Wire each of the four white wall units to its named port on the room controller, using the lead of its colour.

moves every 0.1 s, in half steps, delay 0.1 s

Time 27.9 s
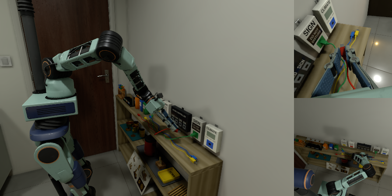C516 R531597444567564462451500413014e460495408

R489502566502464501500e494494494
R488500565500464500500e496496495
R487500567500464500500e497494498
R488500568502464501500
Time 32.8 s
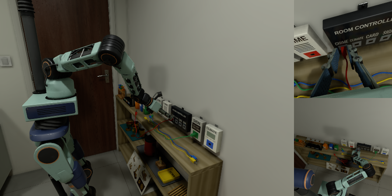C516 R530601492571561534545497411024e460499406

R427484516495480478500
R415506534494476475500
R411520546497476475500
R407522551497476475500
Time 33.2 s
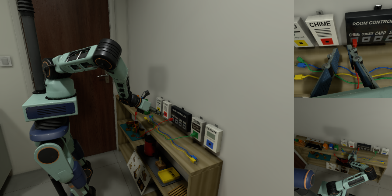C516 R512600498575549544557485419024e459508401

R408524549499476476500
R408524549499474476500
R409526547500472474500e508578517
R411524546501474475500e509574524
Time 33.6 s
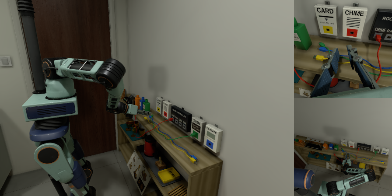C516 R492605509574535558567472431024e461525403

R407524548501472475500
R411524548503472476500
R412526547503472476500
R415528546502472478500
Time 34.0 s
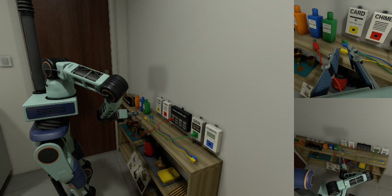C516 R472611519566521573573459445024e462542410

R434534542503474480500
R452542536502478485500
R474538524502484489500
R489528514501490494500
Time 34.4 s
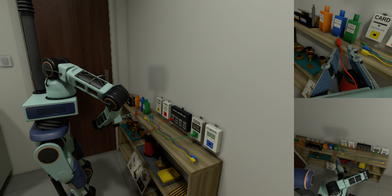C516 R461619527555511583575451456024e462552417

R499514506
hold
hold
hold
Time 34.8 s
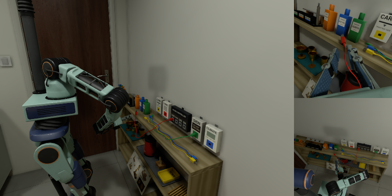C516 R461620527554511583576450457024e462553418

hold
R504498509503500499500
R509498520505500496500
R515498533507502493500
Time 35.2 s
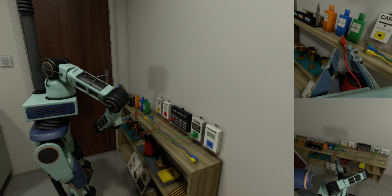C516 R462620529554508584575450456024e462554419

R520494543511502490500e500528538
R524496548511502490500e507520554
R526498549509502489500e512510564
R522500537e510504549
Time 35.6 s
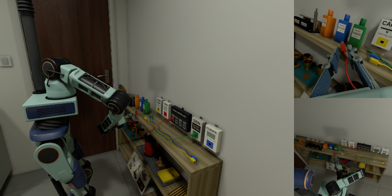C516 R467619540556498583570448451024e463559430

R519504526501500498500e510494537
R517504515e511488532
R511502512e509488527
R507502507e505494515
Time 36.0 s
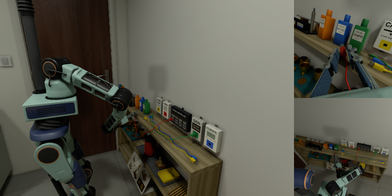C516 R470620544556497583570448451024e465557437

Re502498508
R502502501
hold
R502502501500500500476
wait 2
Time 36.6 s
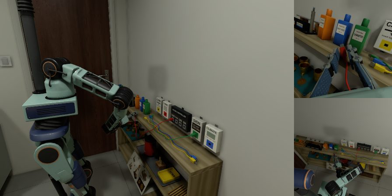C516 R470620544555497583570448451024e465557439

hold
hold
hold
hold
hold
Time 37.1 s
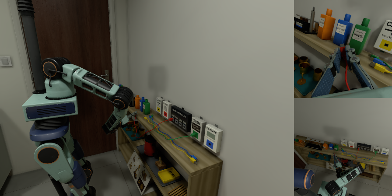C516 R471620545555497583570448451014e465557439

R500498500500502500500
R499486497500506504500
R499472497497510508500
R500452496496514514500
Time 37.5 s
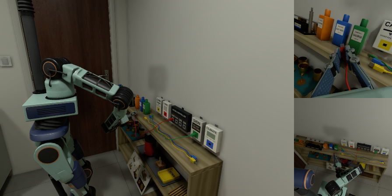C516 R471617544559500581569449449014e466556437

R505440491496520518500
R519446481496524521500
R530458474497526524500
R544472466498526527500
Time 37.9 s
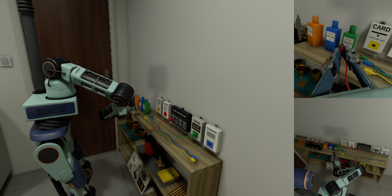C516 R474606540571513569568459439014e467550431

R553484460498526527500
R558492456498524527500
R558496456497524528500
R561496455498524529500
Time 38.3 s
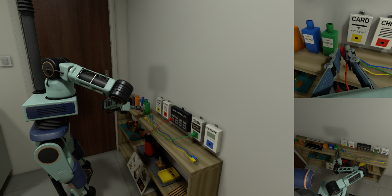C516 R486604531578531555562471427014e466544422

R562494454498524529500
R561494451499522528500e496454465
R563496452500522531500
R563496452502522532500
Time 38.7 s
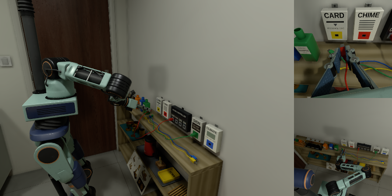C516 R500602521577549541554485417014e465534413

R562498454503522530500
R563504463503520530500
R560510476504516528500
R543512491503510518500
